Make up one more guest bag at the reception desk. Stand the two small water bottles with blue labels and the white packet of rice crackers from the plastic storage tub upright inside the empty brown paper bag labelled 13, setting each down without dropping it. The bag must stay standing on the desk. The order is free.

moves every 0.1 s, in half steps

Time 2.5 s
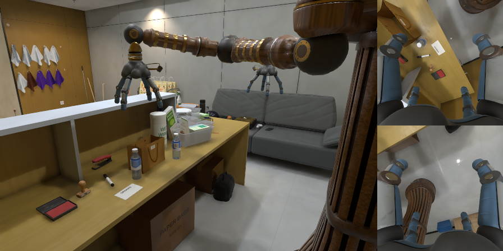C516 R626552633498600502599502483196t500390679i609500679m500609679r391500679e552481560 L439546498499600502595501469196t500610679i610500679m500390679r390500679e543490510

R501498496 L501498496
R499496496t500506500i494500500m500494500r506500500 L497498484500498500500
R497496497t500512500i489500500m500489500r511500500 L489500466500494500500
R494494496t500511500i489500500m500489500r511500500 L480500443500490500500
R494494494t500508500i489500500m500489500r511500500 L473498429502488499500e455498479
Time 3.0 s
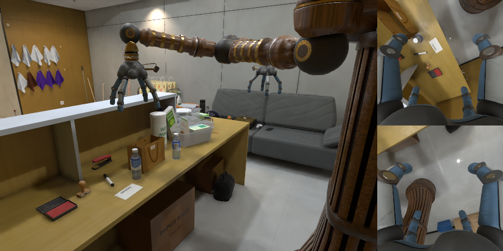C516 R625551633498600502599502483176t500402679i598500679m500598679r402500679e552481560 L436546489499600501597501474196t500610679i610500679m500390679r390500679e539491508

R494494494t500505500i489500500m500489500r511500500 L466498412502486499500e445496471
R494494494t500505500i489500500m500489500r511500500 L461498399500482500500e437500466
R494494496t500506500i489500500m500489500r511500500 L462500388500480500500e433502461
R494496496t500507500i489500500m500489500r511500500 L462498382501480502500e434498458
R494496496t500508500i489500500m500489500r511500500 L465500379499480503500e433504454
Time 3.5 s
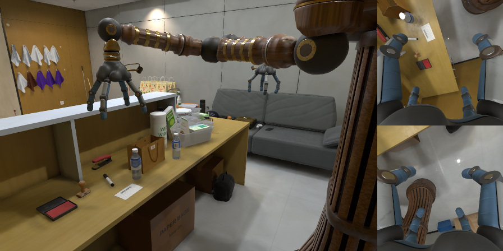C516 R623550632498600502599502483149t500412679i580500679m500580679r420500679e551481558 L425546460499600502600501492196t500610679i610500679m500390679r390500679e523490499

R494494496t500508500i489500500m500489500r511500500 L467498378498480501500e436502451
R494496496t500509500i489500500m500489500r511500500 L473500376500478500500e434500445
R494494496t500509500i489500500m500489500r511500500 L475498376500478500500e432502440
R494494496t500509500i488500500m500488500r512500500 L479498375498480501500e439504442
R496496495t500509500i488500500m500488500r512500500 L483498375498480501500e440502437
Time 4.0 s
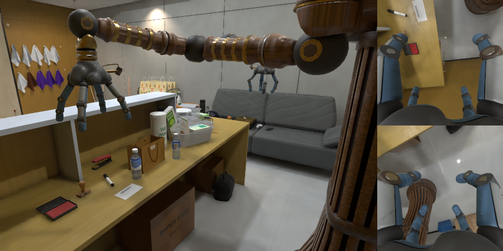C516 R621549632498600502599502483118t500426679i563500679m500563679r437500679e550480556 L418546426499600501599501512196t500610679i610500679m500390679r390500679e506489484

R496496495t500510500i488500500m500488500r512500500 L489500382500480500500e449502441
R497496497t500511500i487500500m500487500r513500500 L494500389500482500500e451506440
R497496499t500512500i488500500m500488500r512500500 L494496401499484503500e457502444
R497498499t500513500i494500500m500494500r506500500 L497498413499486503500e466502452
R497498499t500513500i496500500m500496500r504500500 L500500427498488501500e471506457
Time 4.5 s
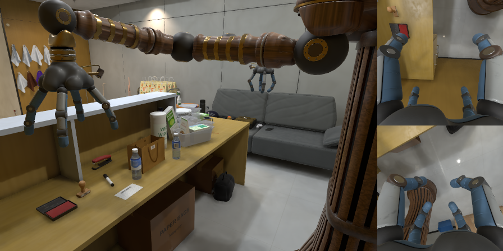C516 R620549631498600502599502483083t500445679i548500679m500548679r452500679e549480555 L415546398498600502596501528196t500610679i610500679m500390679r390500679e493489468

R497496499t500502499i496500499m500496499r504500499 L499496437498488501500e475502460
Rt500508497i486500495m500486495r514500495 L501498449500490500500
Rt500504500i499500500m500499500r501500500 L502496460500494500500
Rt500505499i495500499m500495499r505500499 L502498474498496501500
Rt500511497i488500496m500488496r512500496
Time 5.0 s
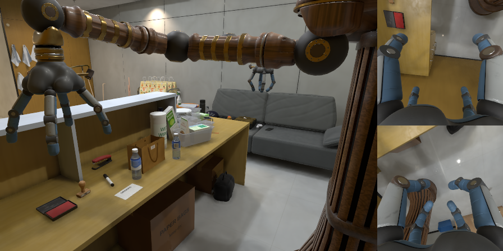C516 R619548631498600502599502483067t500454678i540500677m500540677r460500677e549480554 L415546387499600501594501534196t500610679i610500679m500390679r390500679e488489460

Rt500501501i505500501m500505501r495500501
L503498501
hold
hold
Rt500499500 L504498499
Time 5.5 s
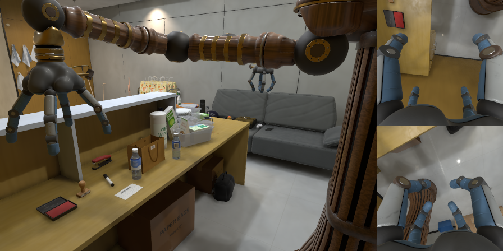C516 R619549631498600502599502483072t500454679i546500679m500546679r454500679e549480555 L415546387498600501594501534196t500610679i610500679m500390679r390500679e488489460

R506498498 L506496498
hold
hold
hold
R502500499 L502500499
R502510499e499514496 L504508499e498508501
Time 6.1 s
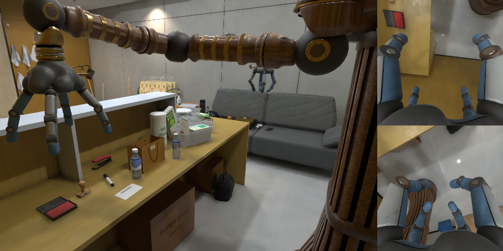C516 R619549631498600502599502483073t500454679i546500679m500546679r454500679e549480555 L415546387498600501594501534196t500610679i610500679m500390679r390500679e488489460

R504524499e499530496 L504522499e499524498
R504538499e499544498 L503536501e499542498
R502548499e497552499 L503546501e499552498
R502552499e497552499 L502550499e497552499
R502546499e497546499 L502544499e499544498
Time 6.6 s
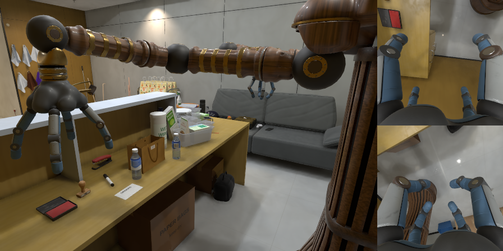C516 R619561631498600502599502483073t500454679i546500679m500546679r454500679e549491555 L415559387499600501594501534196t500610679i610500679m500390679r390500679e488499460

R504536499e499540498 L504536499e499540498
R504534499e499540498 L504534499e499540498
R504538499e499544498 L504538499e499544498
R502540499e499546498 L502538499e499544498
R503534501e499542498 L502532499e499540496
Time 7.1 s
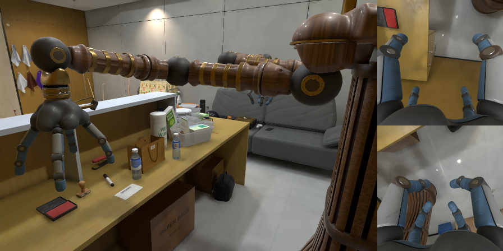C516 R619572631498600502599502483073t500454679i546500679m500546679r454500679e549502555 L415570387498600501594501534196t500610679i610500679m500390679r390500679e488510460

R503518501e499528498 L502518499e499528498
hold
hold
hold
R502502499
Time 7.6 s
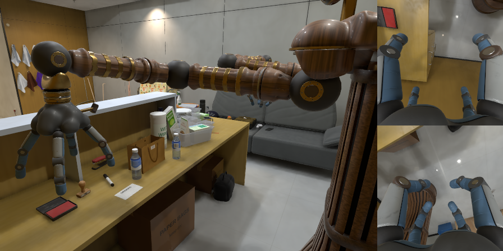C516 R620573631498600502599502483073t500454679i546500679m500546679r454500679e549505555 L415571387498600501594501534196t500610679i610500679m500390679r390500679e488513460

hold
R492500496 L506500492
R474500491501504502500 L511498475500496500500
R454500487499506504500 L514498458501492502500
R438502482499508504500 L516500445501490502500
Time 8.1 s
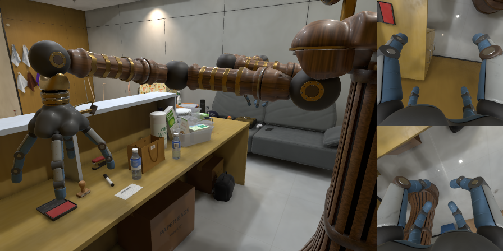C516 R612574629496600502598504480073t500454679i546500679m500546679r454500679e547505550 L417571381498600501593502538196t500610679i610500679m500390679r390500679e487514458

R422502479499510504500 L516500438500490500500
R404502476499512504500 L516498438500490500500
R391502474498514507500 L518498440500490500500e485498465
R386504471499514509500 L519498441500490500500e483494461
R384504472499514509500 L519498441500490500500
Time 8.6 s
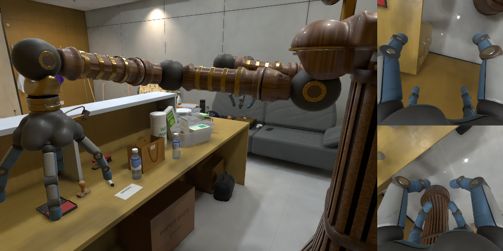C516 R582575622492600502594508468073t500454679i546500679m500546679r454500679e541505530 L421571364498600501588501547196t500610679i610500679m500390679r390500679e483513448

R383502470499516509500 L519498441500490500500
R383502468499516509500 L519496441500490500500
R384504466499514509500 L518496440498488501500
R386506465499514509500e495514439 L520498443498490501500
R389506462499514509500 L518498450500492500500
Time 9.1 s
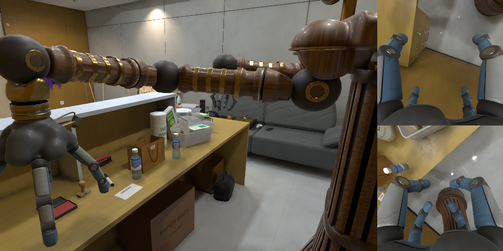C516 R549576612486599502588514454073t500454679i546500679m500546679r454500679e539506511 L425571347498600501584501555196t500610679i610500679m500390679r390500679e479513437

R390508458499516509500 L516496457500492500500
R389508454499516509500 L512496467500494500500
R390508451499514509500 L510496478498496501500
R393508448499514509500
R396510445499516509500 L504498499
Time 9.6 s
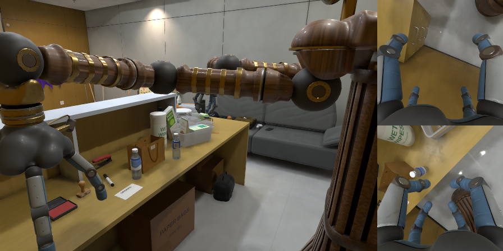C516 R517578598480598504578518441073t500454679i546500679m500546679r454500679e540508494 L427571340498600500581502558196t500610679i610500679m500390679r390500679e477514431

R397512441499516511500 L504498501500500500500e498498494
R398512436499516511500 Le498498494
R400512431499516509500
R405514427499516509500
R407516427499516509500
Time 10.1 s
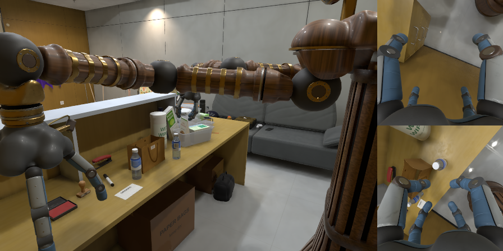C516 R488582579473596506566523429073t500454679i546500679m500546679r454500679e543510479 L427571340498600500581501558196t500610679i610500679m500390679r390500679e477513431

R411516424499514509500
R413516419499514509500
R418516413499516509500
R419518412499516509500
R419518412501514508500e512530467
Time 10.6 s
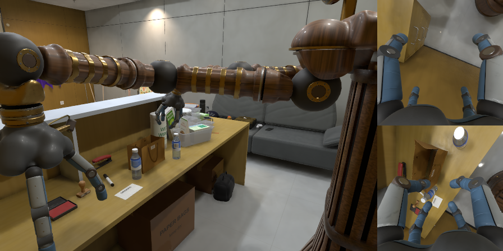C516 R463588556468594509553526419073t500454679i546500679m500546679r454500679e547515466 L427571340498600500581501558196t500610679i610500679m500390679r390500679e478513432

R419518412501514508500e512534471
R423518416499514509500 L503496501
R426518421497516509500
R433518429499516509500
R439522440499512509500
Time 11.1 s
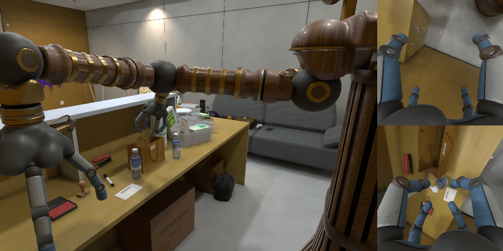C516 R441593534464592514539528412073t500454679i546500679m500546679r454500679e550522460 L427571340498600500581501558196t500610679i610500679m500390679r390500679e478513432

R447528454498508507500
R457532470499504504500
R467534483
R477532495
R488524502
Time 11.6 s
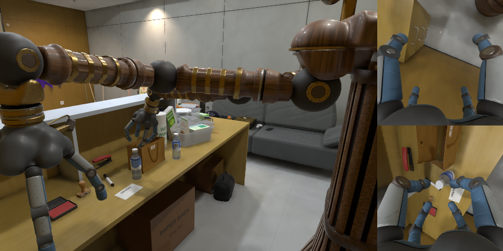C516 R430603527463592515536529411073t500454679i546500679m500546679r454500679e548528464 L427571340498600500581501558196t500610679i610500679m500390679r390500679e478513432

R499510503
hold
hold
hold
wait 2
R503498503 L503498503
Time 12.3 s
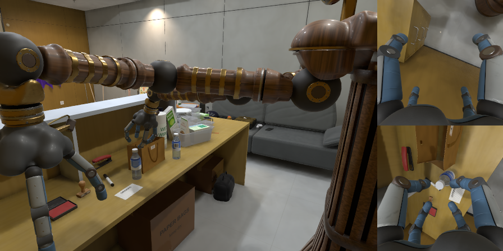C516 R430604527462591514536529411073t500454679i546500679m500546679r454500679e548529465 L427571340498600500581501558196t500610679i610500679m500390679r390500679e478513432

R504496505
hold
L504496501
hold
R502500499t500503500i498500500m500498500r502500500
R495510504t500508500i493500500m500493500r507500500
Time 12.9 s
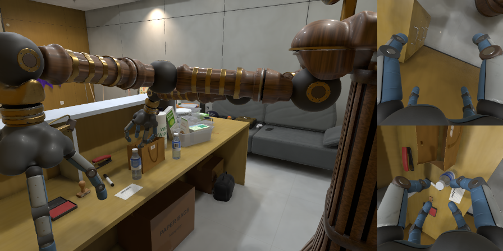C516 R430604528462591514536529411072t500454679i546500679m500546679r454500679e548529465 L427571341498600500581501558196t500610679i610500679m500390679r390500679e478513432

R485520511t500502499i497500499m500497499r503500499
R479532513t500511496i484500495m500484495r516500495
R480542511t500504500i497500500m500497500r503500500
R488544508t500502502i499500502m500499502r501500502
R495538504t500498502i503500502m500503502r497500502
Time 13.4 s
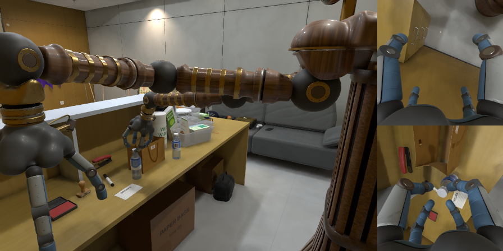C516 R424613531463592515536529411054t500463678i537500678m500537678r463500678e545534475 L427571341498600500581501558196t500610679i610500679m500390679r390500679e478513432

R500530500t500510496i485500494m500485494r515500494
R504524501t500502500i499500500m500499500r501500500
R504512501t500504498i495500498m500495498r505500498
R504504501t500496502i506500503m500506503r494500503
hold
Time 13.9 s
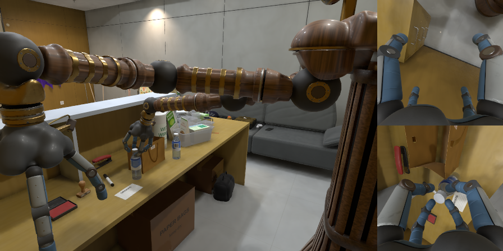C516 R424619530462591514536529411045t500467677i532500677m500532677r468500677e545538476 L427571341498600500581501558196t500610679i610500679m500390679r390500679e478513432

hold
hold
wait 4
Rt500505500i496500500m500496500r504500500
hold
Rt500505500i496500500m500496500r504500500
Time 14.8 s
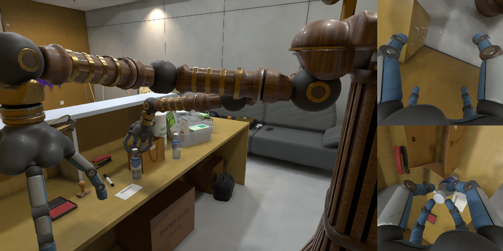C516 R424619530462591514536529411043t500469679i532500678m500532678r468500678e545538476 L427571341498600500581501558196t500610679i610500679m500390679r390500679e478513432

Rt500505500i496500500m500496500r504500500
Rt500505500i496500500m500496500r504500500
Rt500505500i496500500m500496500r504500500
Rt500505500i496500500m500496500r504500500
Rt500505500i496500500m500496500r504500500
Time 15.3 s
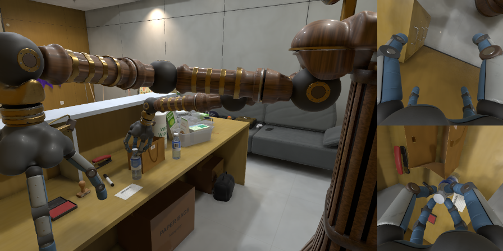C516 R424619530462591514536529411030t500477679i527500679m500527679r473500679e545538476 L427571341498600500581501558196t500610679i610500679m500390679r390500679e478513432

Rt500505500i496500500m500496500r504500500
Rt500499500i496500500m500495500r505500500
Rt500499499i495500500m500501500r505500500
R504498499i495500500r500500499
Rt500503499i498500499m500496498r503500498
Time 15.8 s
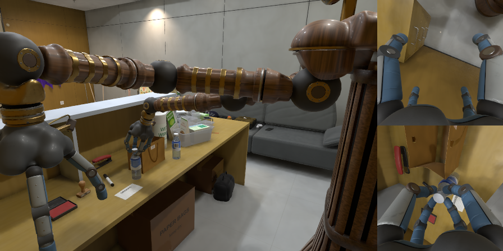C516 R424619530462591514536529411030t500476679i522500679m500526679r475500679e545538476 L427571341498600500581501558196t500610679i610500679m500390679r390500679e478513432

Rt500508497i492500496m500489496r511500495
Rt500510496i489500494m500485494r516500493
Ri489500494m500487494
Ri488501493m499486493r515500492
Rt500510495i487501493m499485493r516500492
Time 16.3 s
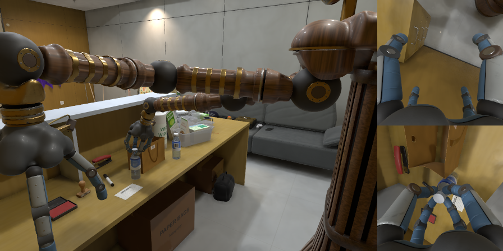C516 R424619530462592514536529411025t500478679i521500678m500523679r477500679e545537476 L427571341498600500581501558196t500610679i610500679m500390679r390500679e478513432

Ri486501492m499484492r517500491
Rt500511494i485501491m499483491r518500490
Ri484501491r519500490
Rt500511494m499482490
hold
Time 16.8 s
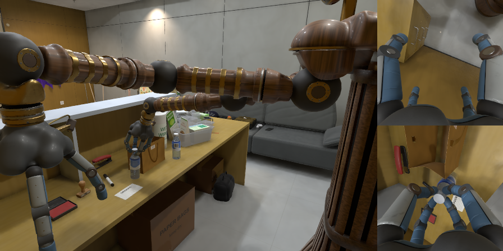C516 R424619530462591514536529411024t500479678i521500678m500523679r477500679e545537476 L427571341498600500581501558196t500610679i610500679m500390679r390500679e478513432

Rr518499490
R504486501
R504466501
R501440496
R498420486
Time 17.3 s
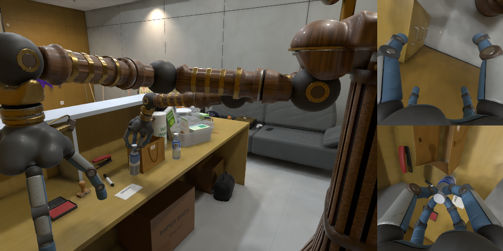C516 R423611530462591514536529411024t500479678i521500678m500523679r477500678e545534474 L427571341498600500581501558196t500610679i610500679m500390679r390500679e478513432

R493408479500498500500
R490400474
R493396485
R499392503
R507396529500496500500
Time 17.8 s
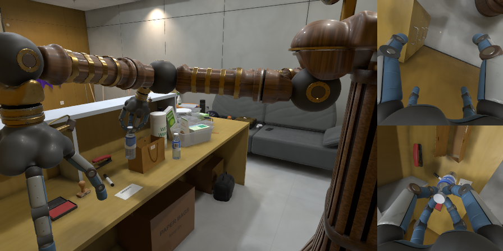C516 R421584526462591514537529412024t500479678i521500678m500523679r477500678e544520473 L427571340498600500581501558196t500610679i610500679m500390679r390500679e478513432

R515410554500492500500t500510495m498481489
R519430572500488500500
R519452578500486500500
R517472574501486502500
R517486566501488502500
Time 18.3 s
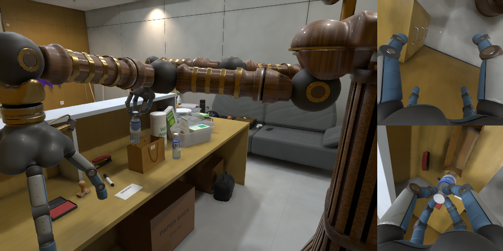C516 R425570546460591509547529417024t500479678i521500678m500523678r477500678e542510482 L427571341498600500581501558196t500610679i610500679m500390679r390500679e478513432

R515492554500490500500
R513496546500492500500
R510496530
R508496512501498502500
hold
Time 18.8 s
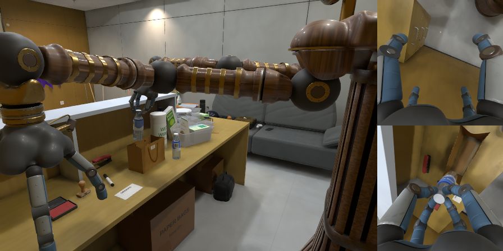C516 R426570554460591507552529420024t500479678i521500678m500523678r477500678e541509488 L427571341498600500581501558196t500610679i610500679m500390679r390500679e478513432

Rm497481489r518498491
R504496499500500500500
R504502511499500496500
R504510532497500490500
R505524541496500489500
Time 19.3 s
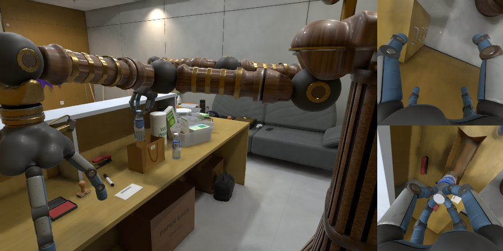C516 R426572558465593506553526419024t500479678i521500678m500523678r477500679e540509494 L427571340498600500581501558196t500610679i610500679m500390679r390500679e478513432

R505538534497500490500
R506552519498500494500
R506562504
R507572496
R507578496
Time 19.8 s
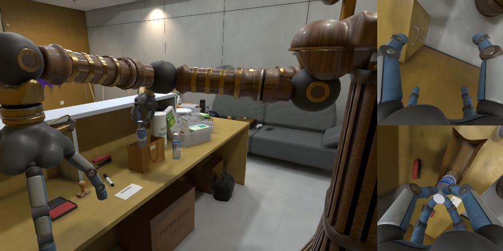C516 R427591561468595505554522419024t500479678i521500678m500523678r477500679e539518502 L427571340498600500581501558196t500610679i610500679m500390679r390500679e478513431

R508578498
R506574498
R508562498
R507552496
R505540490t499509496i485500492m497480489
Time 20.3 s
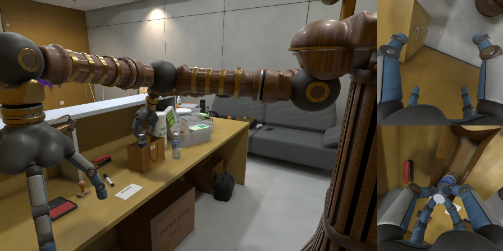C516 R427610560468595505554523419024t500479678i521500678m500523678r477500679e539528502 L427571341498600500581501558196t500610679i610500679m500390679r390500679e478513432

R505532484
R503524478
R504518472
R504514473
R504510480
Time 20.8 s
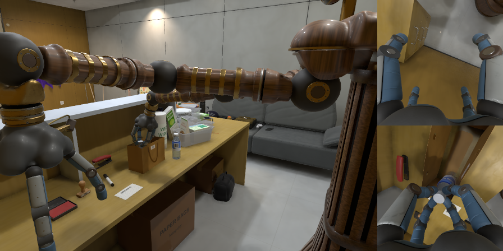C516 R427617554468595505554523419024t500478679i521500678m500522678r477499679e540533498 L427571340498600500581501558196t500610679i610500679m500390679r390500679e478513432

R503508489
R503506495t500512493i484500491m500483491r519501490
R504504501
hold
hold
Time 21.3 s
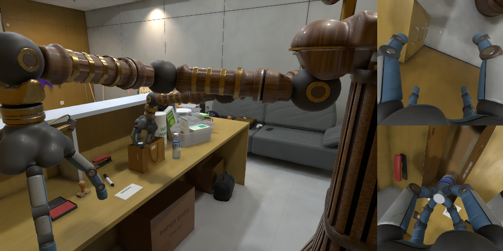C516 R427619553468595505554522419024t500479678i521500678m500523678r477500679e540534498 L427571341498600500581501558196t500610679i610500679m500390679r390500679e478513432

R504498501500500500500
hold
R504498501
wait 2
R504500501500500500500t500508495i489500493m500487492r514500492
R504498501t500494499i504500498m500502497r498500497
